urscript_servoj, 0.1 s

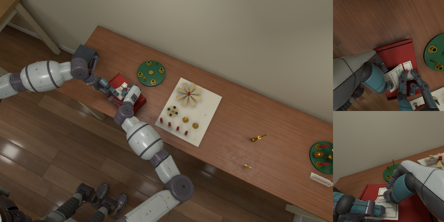R joints 73 33 -75 104 10 -57 123, 773 57 899, 31 65 -69, 91 -42 1, 0, tips 23 43 153, 24 74 155, 9 55 93. L joints 87 48 -78 96 93 -69 132, 709 99 912, -4 -89 -46, 2 -46 89, 6, tips 22 -40 153, 24 -78 154, 9 -54 84. Torso joints 493. Base. Camera 428 -371 2057, 26 13 -96, 43 -90 0
servoj([1.2806, 0.5791, -1.3078, 1.8185, 0.1741, -0.9877, 2.1431]) # right
rq_move(254) # right
set_thumb([0.023, 0.043, 0.153]) # right
set_index([0.024, 0.074, 0.155]) # right
set_middle([0.009, 0.055, 0.093]) # right
servoj([1.5127, 0.8301, -1.3566, 1.6720, 1.6264, -1.2084, 2.2964]) # left
rq_move(243) # left
set_thumb([0.022, -0.040, 0.153]) # left
set_index([0.024, -0.078, 0.154]) # left
set_middle([0.009, -0.054, 0.084]) # left
set_torso([0.493])
set_base([0.000, 0.000, 0.0000])

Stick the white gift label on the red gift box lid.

servoj([1.2795, 0.5746, -1.3137, 1.8092, 0.1767, -0.9866, 2.1384]) # right
rq_move(228) # right
set_thumb([0.014, 0.033, 0.155]) # right
set_index([0.023, 0.077, 0.156]) # right
servoj([1.5139, 0.8297, -1.3557, 1.6683, 1.6285, -1.2103, 2.2931]) # left
rq_move(236) # left
set_thumb([0.022, -0.038, 0.154]) # left
set_index([0.024, -0.080, 0.155]) # left
set_middle([0.009, -0.054, 0.088]) # left
